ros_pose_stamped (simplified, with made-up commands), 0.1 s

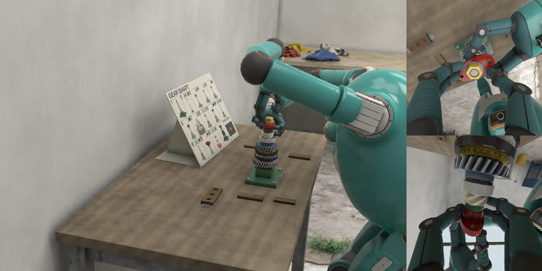R 382 -4 187, -15 98 -10, -96 -17 -23, 33, tips 0 -25 145, 12 28 146, -12 22 145. L 382 2 229, 0 1 -100, -47 -88 -1, 45, tips 0 31 146, 12 -27 146, -12 -35 148. Camera 60 1807 766, 28 -91 -32, -95 -30 3
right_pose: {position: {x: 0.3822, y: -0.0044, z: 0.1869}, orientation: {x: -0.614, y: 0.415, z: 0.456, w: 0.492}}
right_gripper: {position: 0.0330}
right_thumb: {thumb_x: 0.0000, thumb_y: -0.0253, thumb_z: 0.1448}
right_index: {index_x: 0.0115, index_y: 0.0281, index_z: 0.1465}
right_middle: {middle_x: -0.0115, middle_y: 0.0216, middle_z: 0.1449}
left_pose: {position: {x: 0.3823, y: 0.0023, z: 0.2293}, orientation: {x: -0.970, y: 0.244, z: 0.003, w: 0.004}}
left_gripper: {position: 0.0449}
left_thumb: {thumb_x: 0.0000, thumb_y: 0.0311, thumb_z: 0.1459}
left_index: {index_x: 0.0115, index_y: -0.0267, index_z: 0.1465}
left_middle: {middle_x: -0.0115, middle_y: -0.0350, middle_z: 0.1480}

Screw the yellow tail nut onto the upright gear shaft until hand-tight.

right_pose: {position: {x: 0.3820, y: -0.0046, z: 0.1869}, orientation: {x: -0.617, y: 0.413, z: 0.453, w: 0.494}}
right_gripper: {position: 0.0180}
right_thumb: {thumb_x: 0.0000, thumb_y: 0.0075, thumb_z: 0.1297}
right_index: {index_x: 0.0115, index_y: -0.0034, index_z: 0.1346}
right_middle: {middle_x: -0.0115, middle_y: -0.0022, middle_z: 0.1354}
left_pose: {position: {x: 0.3816, y: 0.0016, z: 0.2292}, orientation: {x: -0.999, y: 0.031, z: 0.001, w: 0.004}}
left_gripper: {position: 0.0314}
left_thumb: {thumb_x: 0.0000, thumb_y: 0.0175, thumb_z: 0.1424}
left_index: {index_x: 0.0115, index_y: -0.0187, index_z: 0.1445}
left_middle: {middle_x: -0.0115, middle_y: -0.0205, middle_z: 0.1444}
